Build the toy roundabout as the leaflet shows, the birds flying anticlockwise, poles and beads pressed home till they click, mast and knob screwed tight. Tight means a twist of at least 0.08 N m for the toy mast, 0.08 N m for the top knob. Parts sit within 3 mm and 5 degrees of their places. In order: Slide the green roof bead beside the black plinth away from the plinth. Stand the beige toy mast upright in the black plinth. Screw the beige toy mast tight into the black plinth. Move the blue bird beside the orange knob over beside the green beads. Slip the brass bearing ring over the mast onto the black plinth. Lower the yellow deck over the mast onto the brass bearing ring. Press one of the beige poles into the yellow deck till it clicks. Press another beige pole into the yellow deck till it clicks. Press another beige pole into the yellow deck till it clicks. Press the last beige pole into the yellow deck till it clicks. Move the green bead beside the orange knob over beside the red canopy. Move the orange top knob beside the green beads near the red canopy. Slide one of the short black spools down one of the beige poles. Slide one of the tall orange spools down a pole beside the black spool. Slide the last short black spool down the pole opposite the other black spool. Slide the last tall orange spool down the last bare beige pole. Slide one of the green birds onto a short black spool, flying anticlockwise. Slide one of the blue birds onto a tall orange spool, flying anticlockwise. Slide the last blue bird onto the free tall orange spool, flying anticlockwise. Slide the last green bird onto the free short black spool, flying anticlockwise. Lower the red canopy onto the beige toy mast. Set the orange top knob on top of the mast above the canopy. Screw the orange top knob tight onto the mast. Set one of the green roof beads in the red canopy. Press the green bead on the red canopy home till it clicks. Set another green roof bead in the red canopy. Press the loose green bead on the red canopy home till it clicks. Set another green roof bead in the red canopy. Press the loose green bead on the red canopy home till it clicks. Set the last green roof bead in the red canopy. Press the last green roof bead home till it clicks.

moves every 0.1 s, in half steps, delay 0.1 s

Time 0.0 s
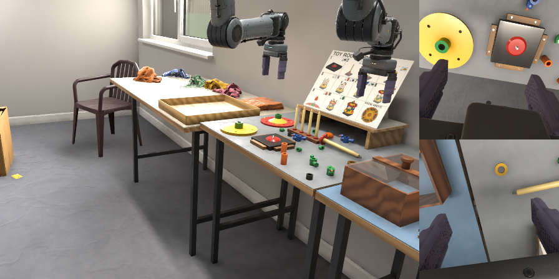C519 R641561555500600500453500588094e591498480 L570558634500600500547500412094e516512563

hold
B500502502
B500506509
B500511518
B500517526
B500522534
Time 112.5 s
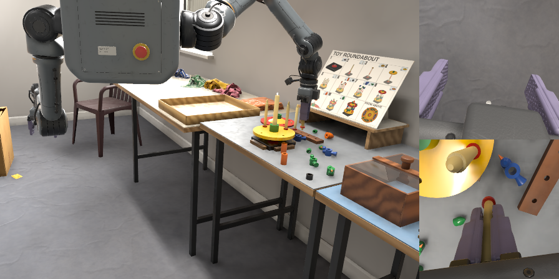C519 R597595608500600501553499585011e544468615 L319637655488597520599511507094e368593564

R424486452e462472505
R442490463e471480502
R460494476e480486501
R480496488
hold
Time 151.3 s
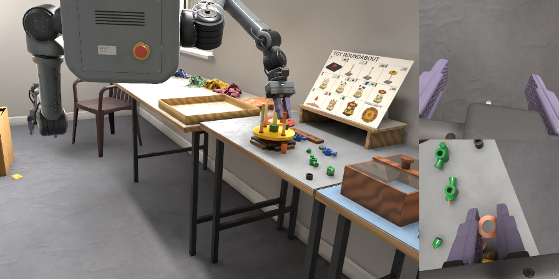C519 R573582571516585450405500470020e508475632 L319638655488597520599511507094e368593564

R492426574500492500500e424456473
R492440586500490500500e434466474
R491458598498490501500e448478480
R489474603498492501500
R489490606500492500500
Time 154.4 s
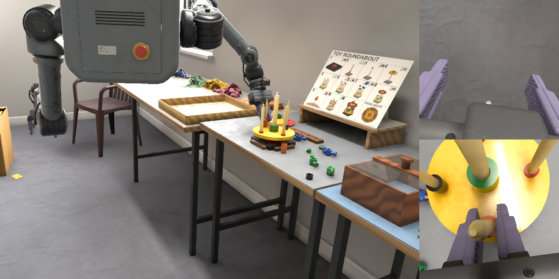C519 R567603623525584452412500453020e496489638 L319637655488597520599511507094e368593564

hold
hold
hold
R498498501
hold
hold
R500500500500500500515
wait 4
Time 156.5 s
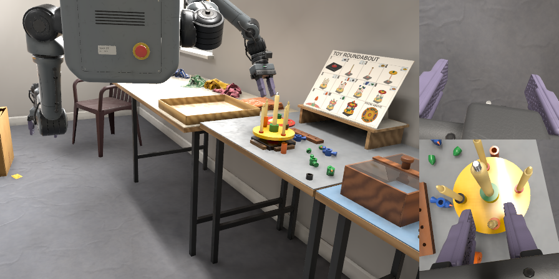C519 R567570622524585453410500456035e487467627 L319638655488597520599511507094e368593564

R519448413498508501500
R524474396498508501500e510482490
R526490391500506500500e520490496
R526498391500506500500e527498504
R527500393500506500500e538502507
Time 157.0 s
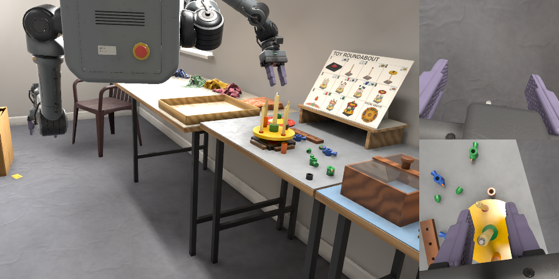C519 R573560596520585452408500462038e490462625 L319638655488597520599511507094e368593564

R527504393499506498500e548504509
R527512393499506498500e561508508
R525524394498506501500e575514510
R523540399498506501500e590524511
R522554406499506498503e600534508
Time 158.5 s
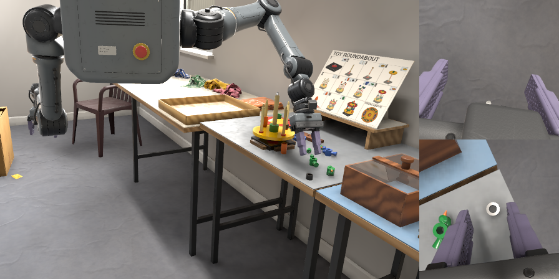C519 R590607528512585448403500477041e559499616 L319638655488597520599511507094e368593564

R502520487
hold
hold
hold
R500524500
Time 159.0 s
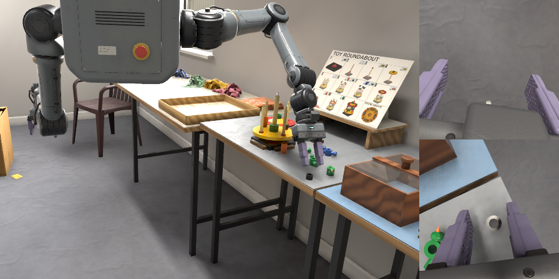C519 R590610525512585448403500478041e561501614 L319638655488597520599511507094e368593564

R499548498
R499548498e519526481
R498538501e515516485
R498520501
R500506500
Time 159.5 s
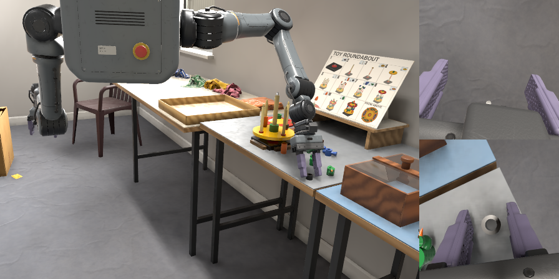C519 R590620525512585448403500478041e565506611 L319637655488597520599511507094e368593564

hold
R500500500500500500460
hold
hold
hold
hold
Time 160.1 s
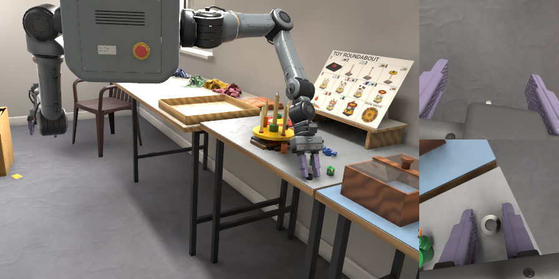C519 R590621525512585448403500478021e565506611 L319638655488597520599511507094e368593564

hold
R501496502
R498472505
R494448514500498500500
R487440539500496500500
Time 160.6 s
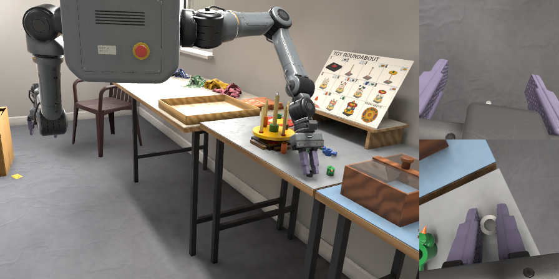C519 R589615527512585448403500477021e562502613 L319638654488597520599511507094e368593564

R478442561500494500500
R470448575500492500500
R467454583501492502500
R468456585501492502500
R468456585500492500500
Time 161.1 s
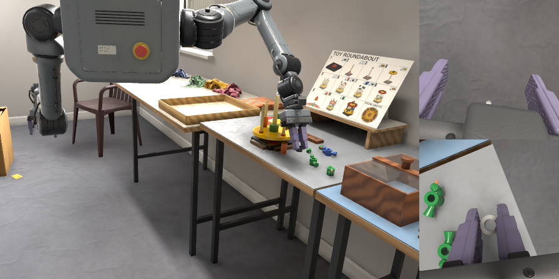C519 R582602545515585450404500471021e547490624 L319638655487597520599511507094e368593564

R467456586500492500500
R467456586500492500500
R468456585500492500500e404442504
R469456587500492500500e407444495
R468456588500492500500e408450490
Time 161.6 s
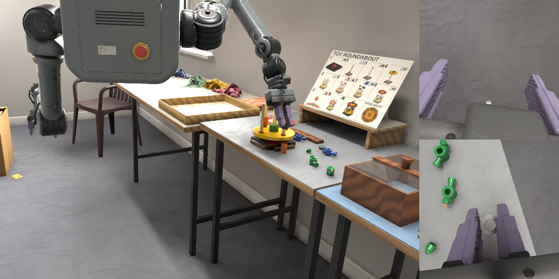C519 R572588571520585451407500463021e514471630 L319638655488597520599511507094e368593564

R469456587498492501500e413456485
R468456585498492501500
R468456585500492500500
R470460580500492500500
R474464571500494500500
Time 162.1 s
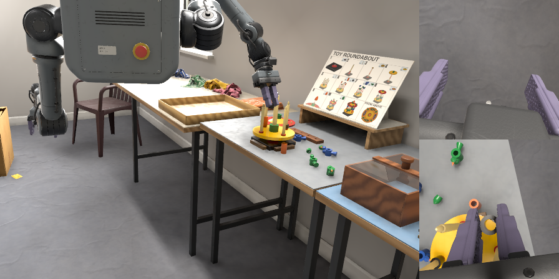C519 R563576594524585452411500455021e492461624 L319638655487597520599511507094e368593564

R481472553501496502500
R486482537501496502500
R493492517
R498498505
hold
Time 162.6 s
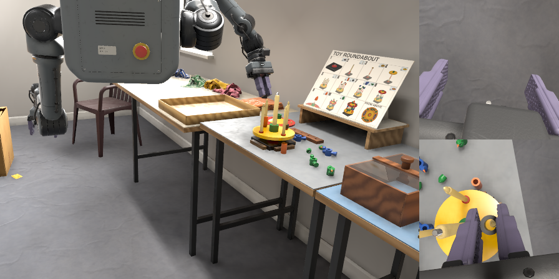C519 R560571603525585453412500453021e486459621 L319638655488597520599511507094e368593564

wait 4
R502502499
hold
R500500500
hold
R500502500
R498516501e508506507
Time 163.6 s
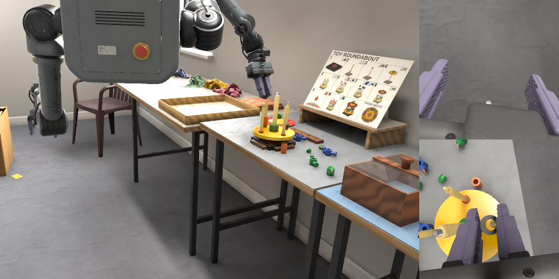C519 R560572603525585453412500453021e486459621 L319638655488597520599511507094e368593564

R498530501499500498500e514516513
R498536501
R497534499
R499532498
R500536500
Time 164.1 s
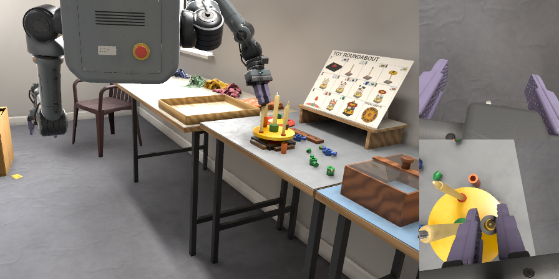C519 R560581603525585453412500453021e489464626 L319638655488597520599511507094e368593564

R500552500
R498572501e509568538
R498580501e499584541
R500578500e498586535
R500562500e502566524
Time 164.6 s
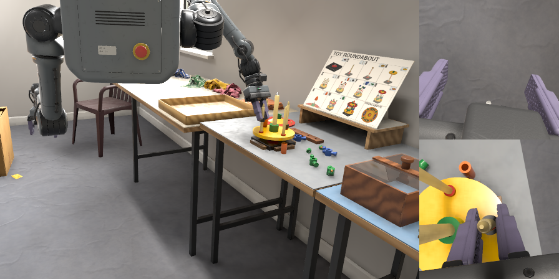C519 R560599603525584453412500453021e491482635 L319638655488597520599511507094e368593564

R500542500e497548515
R500522500e495528507
hold
hold
hold
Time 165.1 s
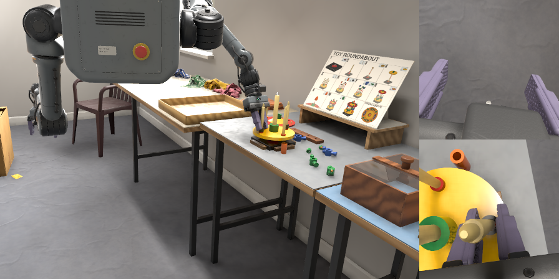C519 R560605603525585453412500453021e491489637 L319638655488597520599511507094e368593564

R500500500500500500514
hold
hold
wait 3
R500494500
R500468500
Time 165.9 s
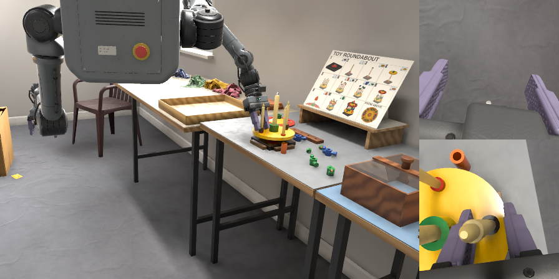C519 R560605603525585453412500453035e491488637 L319638655488597520599511507094e368593564

R500440500499498503500
R504430495500488509500
R510434493502478512500
R510452490502472517500
R510474488503470519500
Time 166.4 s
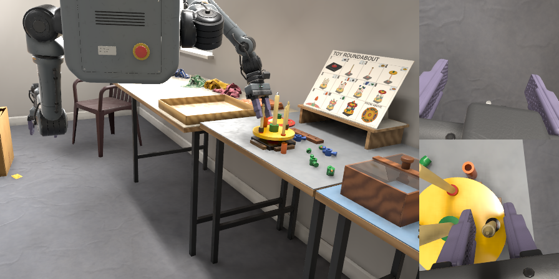C519 R561590602525587457418495443035e487476632 L319638655488597520599511507094e368593564

R514484488502468517500
R514486488502468517500
R512488489504468516500
R511490487504466516500e524482494
R513492486504466516500
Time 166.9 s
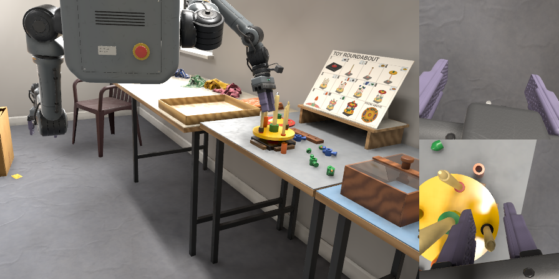C519 R564585598521592467441485421035e492472631 L319638655488597520599511507094e368593564

R514494488505466513503
R513494486505466513500
R513496486505466513500
R515498485504466512500
R515498485506464511500
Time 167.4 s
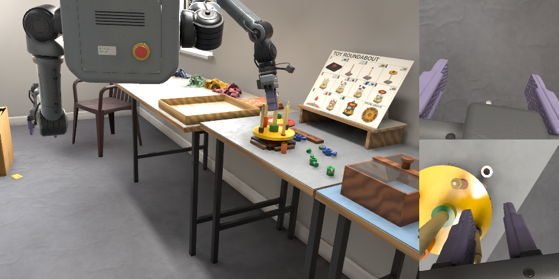C519 R568584595518595476468483407035e499470630 L319637655488597520599511507094e368593564

R513500486506464511500
R513502486505464509500
R514504488506464508500e547492491
R512508489506464508500e551492489
R512510489506464508500
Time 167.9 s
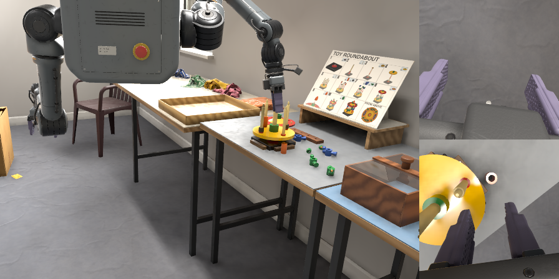C519 R572584591515598488507487401038e513468628 L319637655488597520599511507094e368593564

R510512490507464505500
R508514494507464505500
R508514494507464505500
R508516494506464503500
R508518494508464502500
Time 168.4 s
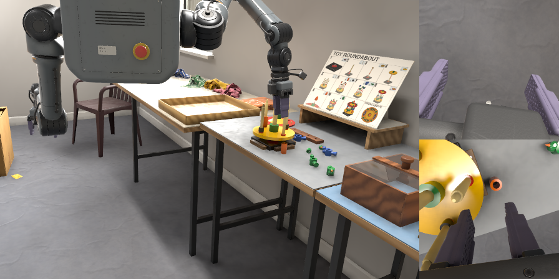C519 R574588589512599500540495409038e525469626 L319638655488597520599511507094e368593564

R506520494508464502500
R504520495508464502503
R505522497509464500500
R505522497509464500500
R505522497509464500500
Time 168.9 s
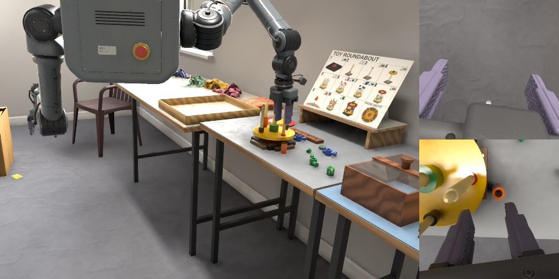C519 R576594588509599511569502428040e539474622 L319638655488597520599511507094e368593564

R505520497510464497500e549514476
R504522495510464497500e549514474
R504522495510464497500
R506522494511464494500
R505520497511464494500
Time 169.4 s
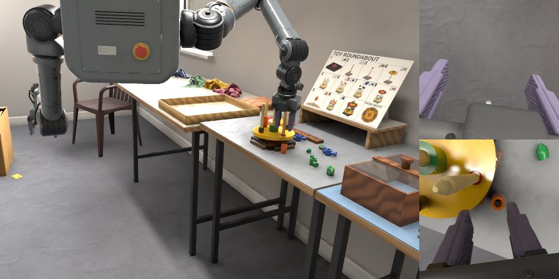C519 R577599587506598521588505453041e549477617 L319638655488597520599511507094e368593564

R505520497511466494500
R504520495511466494500
R504520495510468493500
R504518498510470493500
R502514499506478494500
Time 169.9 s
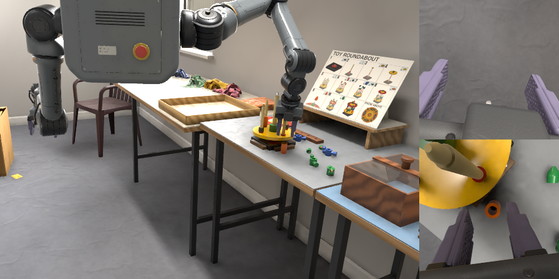C519 R579605585503595533599502487041e562485608 L319638655488597520599511507094e368593564

R504510498504484495500
R502504499504492498500
hold
R500500500
hold
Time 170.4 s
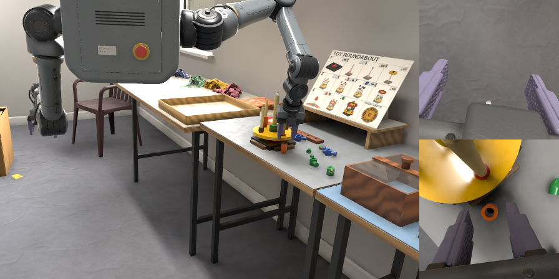C519 R579607585501593536600500497041e565487606 L319638655488597520599511507094e368593564

R500504500
R500524500
R500546500
R500548500
R500538500
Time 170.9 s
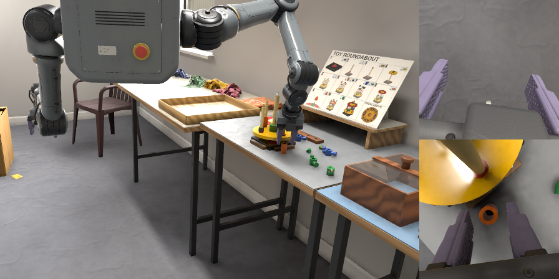C519 R579614585501593536600500497041e567490605 L319638655488597520599511507094e368593564

R502520499
R502506499
hold
R498500501500500500460
hold
hold
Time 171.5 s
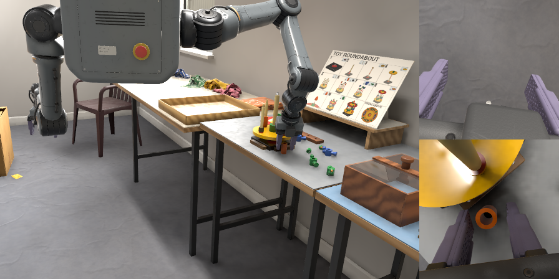C519 R579618585502593536600500496041e569493603 L319638655488597520599511507094e368593564

hold
hold
hold
R500494500
R500470500
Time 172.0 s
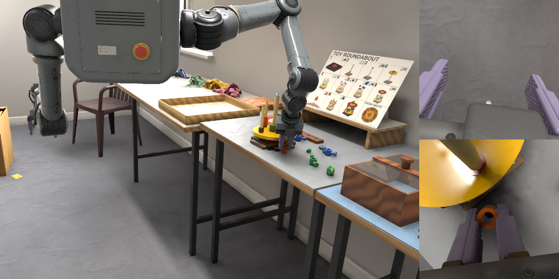C519 R579617585502593536600500496021e569493603 L319638655488597520599511507094e368593564

R500442500
R500420500
R501408502
R501400502e456430512
R501394502e453414500
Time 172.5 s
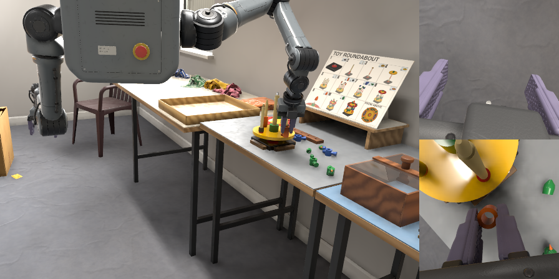C519 R579598585502593536600499496021e562484609 L319638655488597520599511507094e368593564

R501392506e443406494
R501398515e434410495
R503414535e427432507
R502434551e428456518
R502462551
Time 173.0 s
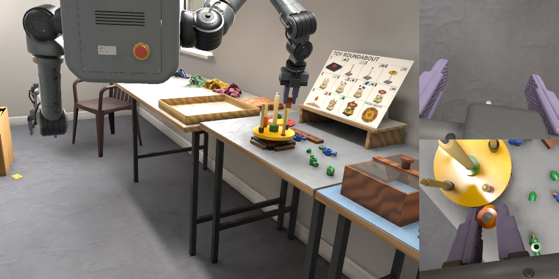C519 R580570592502593536600500496021e541459610 L319638655488597520599511507094e368593564

R502486542
R503498523
hold
R500500500
hold
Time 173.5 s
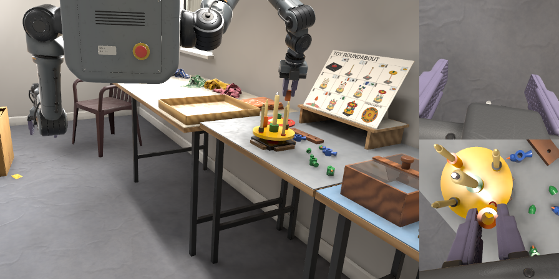C519 R580568598501593536600500496021e537458612 L319638655488597520599511507094e368593564

R500502500
R499516498
R498532496
R496536497
R498532501
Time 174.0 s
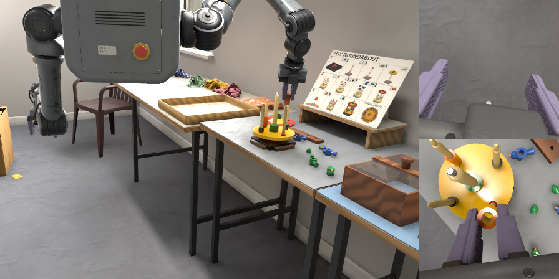C519 R580574598501593536600500496021e540461613 L319638655488597520599511507094e368593564

R500532500
R502536499
R500554500
R500572500
R499580498
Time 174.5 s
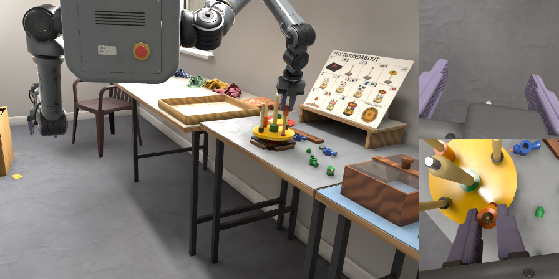C519 R580588598501593536600500497021e548469613 L319638655488597520599511507094e368593564

R499576498500500500500
R500562500
R500542500e524522490
R500520500
hold
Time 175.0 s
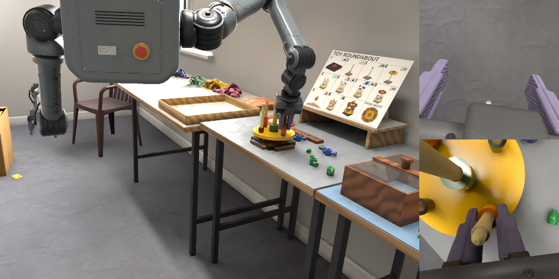C519 R580602598501593536600500496021e557478611 L319638655488597520599511507094e368593564

R500500500
hold
R500500500500500500514
hold
hold
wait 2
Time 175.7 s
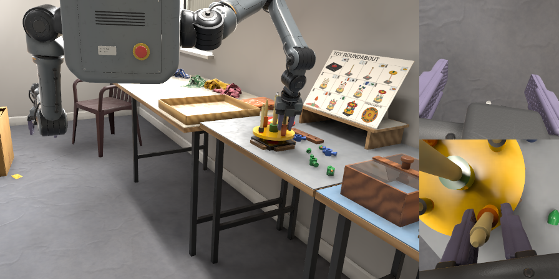C519 R580602598501593536600500497035e556478611 L319638655488597520599511507094e368593564

hold
R501496497
R502476487
R504458473501498502503
R519468451504496500500
R534492432507496501505
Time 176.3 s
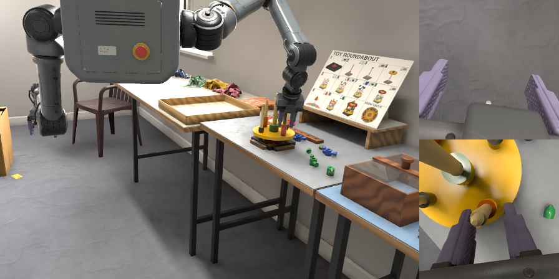C519 R581596594501593537600500498035e558476608 L319637655488597520599511507094e368593564

R541518424509494500500
R545532426511494499500
R546540425511494499500e572542402
R545540428509494500504e562534392
R541538433509494500500e548536399
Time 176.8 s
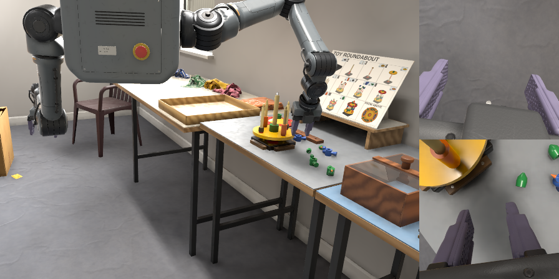C519 R591601575499590544600500502040e574485591 L319637655488597520599511507094e368593564

R534532441509494500500e535542418
R527524456506496499500e523534440
R519516472504498500500e513522461
R509508486e506510481
hold
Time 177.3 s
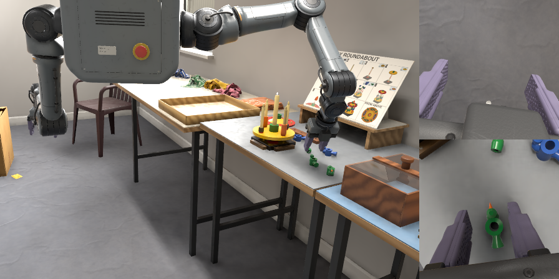C519 R600610561496586550600500507044e583495570 L319637655488597520599511507094e368593564

R501500502
R501500502
R500504500
R502524499
R500546500500498500500
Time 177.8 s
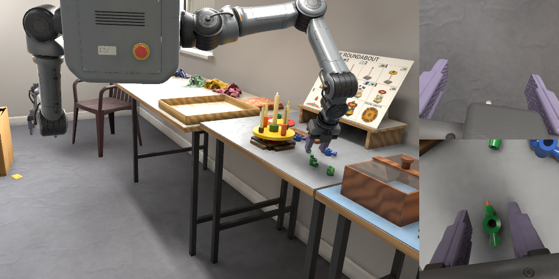C519 R600610561496586550600500507044e583495570 L319638655488597520599511507094e368593564

R499548498
R500538500
R500520500
R500506500
hold
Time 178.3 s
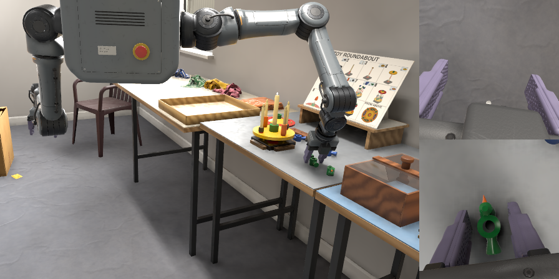C519 R600620561496586550600500508044e585501566 L319638655488597520599511507094e368593564

R500500500500500500460
R500500500500500500460
R500500500500500500460
hold
R500500500500500500464
hold
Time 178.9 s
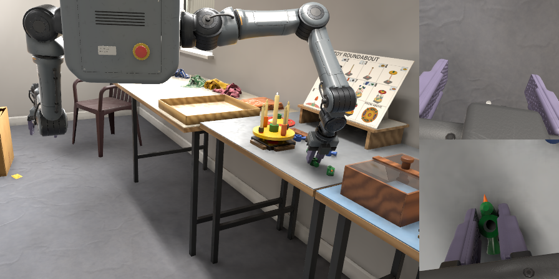C519 R600620561496586550600500508023e585501566 L319638655488597520599511507094e368593564

R500494500
R498470505
R497442515499496498500
R492430540499492498500
R485428565498488501500
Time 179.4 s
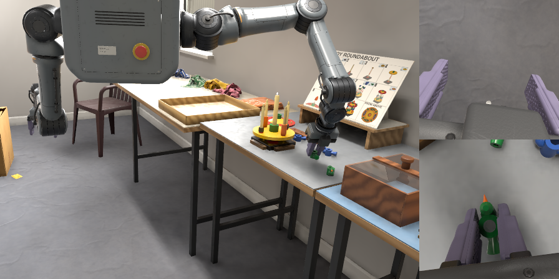C519 R600610565496587550599499511023e582492572 L319638654488597520599511507094e368593564

R480432581499486503500
R478436586501484502500
R478436586500482500500
R479436588500482500500
R479436588500484500500
